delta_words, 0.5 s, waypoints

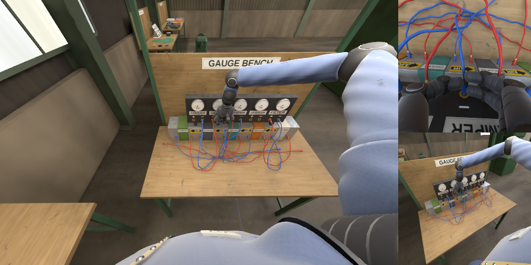R 163 654 697, -1 98 19, -100 -1 -2, 3, tips 0 -13 159, 15 9 158, -15 15 161. Base. Camera 890, 0 73 68, 100 0 0

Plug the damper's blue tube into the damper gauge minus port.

R left 1 away 12 tipaway 0 close 2t500522485i500486493m500479489 B500500500
